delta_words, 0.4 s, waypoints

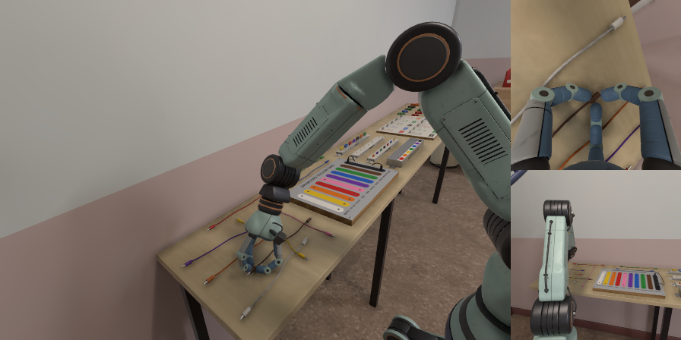R -54 489 470, -36 85 -39, -93 -26 28, 17, tips 0 -16 132, 15 8 132, -14 8 132. Base. Camera 495, -4 42 91, 100 9 0

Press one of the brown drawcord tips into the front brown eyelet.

R down 1 tipaway 0 close 16t500509500i492495501m506496500 B500500500
